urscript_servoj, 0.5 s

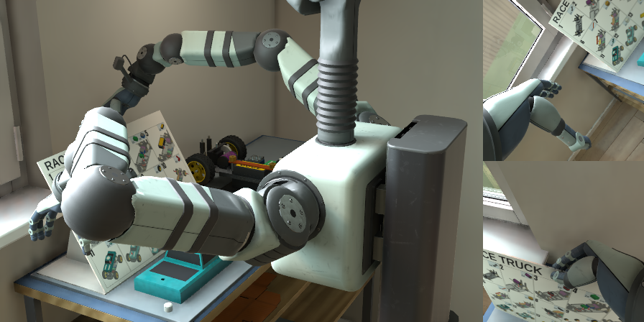R joints 126 19 41 58 26 -47 7, 656 -119 268, -20 66 -73, 92 -14 -37, 2, tips 12 27 104, 19 40 104, 5 43 104, -8 34 52. L joints 146 64 59 129 69 -1 -36, 442 258 214, 0 1 -100, -98 17 1, 81, tips 13 16 99, 17 -95 101, 4 -96 102, -11 -96 99. Torso joints 677. Base. Camera -376 1082 772, 46 -82 -35, -87 -49 -1
servoj([2.2046, 0.3339, 0.7150, 1.0147, 0.4565, -0.8157, 0.1180]) # right
rq_move(248) # right
set_thumb([0.012, 0.027, 0.104]) # right
set_index([0.019, 0.040, 0.104]) # right
set_middle([0.005, 0.043, 0.104]) # right
set_ring([-0.008, 0.034, 0.052]) # right
servoj([2.5482, 1.1228, 1.0216, 2.2489, 1.2061, -0.0115, -0.6352]) # left
rq_move(0) # left
set_thumb([0.013, 0.016, 0.099]) # left
set_index([0.017, -0.095, 0.101]) # left
set_middle([0.004, -0.096, 0.102]) # left
set_ring([-0.011, -0.096, 0.099]) # left
set_torso([0.677])
set_base([0.000, 0.000, 0.0000])

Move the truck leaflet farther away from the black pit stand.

servoj([2.3439, 0.4876, 0.7566, 1.3792, 0.4637, -0.5497, 0.1396]) # right
rq_move(255) # right
set_thumb([0.014, 0.045, 0.098]) # right
set_index([0.017, 0.032, 0.101]) # right
set_middle([0.004, 0.038, 0.101]) # right
set_ring([-0.009, 0.036, 0.048]) # right
servoj([2.5504, 1.1244, 1.0224, 2.2502, 1.2079, -0.0131, -0.6349]) # left
set_index([0.018, -0.096, 0.100]) # left
set_middle([0.003, -0.097, 0.101]) # left
set_ring([-0.010, -0.096, 0.099]) # left
set_base([0.000, 0.000, -0.0003])
